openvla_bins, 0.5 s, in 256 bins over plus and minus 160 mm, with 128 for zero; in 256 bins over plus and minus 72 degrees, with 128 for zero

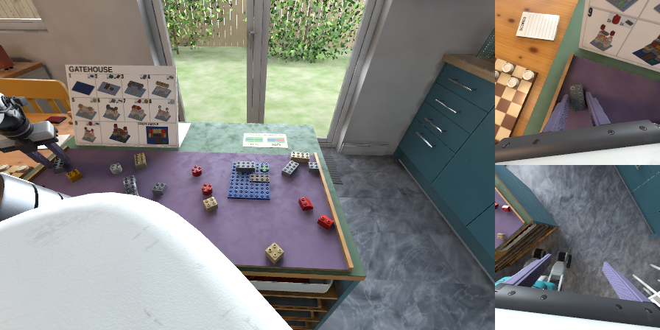R 396 177 35, 0 75 66, 67 49 -56, 128. L -647 -10 725, -14 50 85, 91 -28 32, 41. Base. Head 48 41. Camera 504, 0 -76 -66

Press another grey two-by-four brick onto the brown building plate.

128 128 128 128 128 128 255 128 128 128 127 128 128 3 128 128 128 128 128
